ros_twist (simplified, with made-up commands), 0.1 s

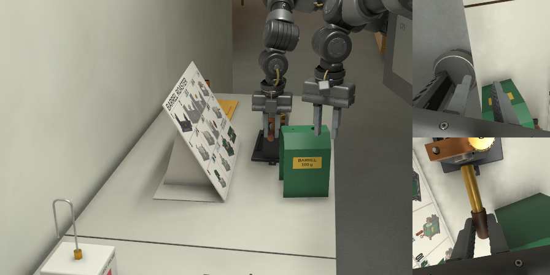R 504 -44 131, 0 0 -100, -96 27 0, 19. L 435 254 248, 0 0 -100, 80 -61 0, 31. Base. Camera 817 1482 754, -7 -92 -38, -100 9 -3

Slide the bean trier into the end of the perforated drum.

right_twist: {linear: {x: 0.009, y: 0.002, z: -0.004}, angular: {x: 0.00, y: 0.00, z: 0.00}}
right_gripper: {position: 0.000}
left_twist: {linear: {x: 0.000, y: 0.000, z: 0.000}, angular: {x: 0.00, y: 0.00, z: 0.00}}
left_gripper: {position: 0.031}
cmd_vel: {linear: {x: 0.000, y: 0.000}, angular: {z: 0.00}}
